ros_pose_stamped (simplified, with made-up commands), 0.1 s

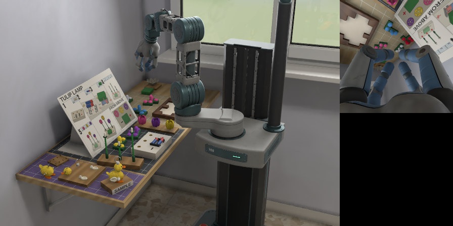R -70 -491 300, -18 -38 -91, -5 -92 39, 20, tips 0 -20 158, 20 0 158, 0 20 158, -20 0 157. Base. Camera 1545 615 967, -78 -47 -42, -51 86 -2
pose: {position: {x: -0.0702, y: -0.4913, z: 0.2999}, orientation: {x: 0.976, y: -0.043, z: -0.084, w: 0.197}}
gripper: {position: 0.0204}
thumb: {thumb_x: 0.0000, thumb_y: -0.0196, thumb_z: 0.1575}
index: {index_x: 0.0201, index_y: 0.0000, index_z: 0.1576}
middle: {middle_x: 0.0000, middle_y: 0.0198, middle_z: 0.1577}
ring: {ring_x: -0.0203, ring_y: 0.0000, ring_z: 0.1573}
base: {forward: 0.0000, left: 0.0000, turn_left: 0.000}

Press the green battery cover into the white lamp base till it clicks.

pose: {position: {x: -0.0696, y: -0.4914, z: 0.2999}, orientation: {x: 0.976, y: -0.042, z: -0.084, w: 0.197}}
gripper: {position: 0.0208}
thumb: {thumb_x: 0.0000, thumb_y: -0.0196, thumb_z: 0.1576}
index: {index_x: 0.0200, index_y: 0.0000, index_z: 0.1576}
middle: {middle_x: 0.0000, middle_y: 0.0196, middle_z: 0.1577}
ring: {ring_x: -0.0200, ring_y: 0.0000, ring_z: 0.1572}
base: {forward: -0.0559, left: 0.0001, turn_left: -0.003}
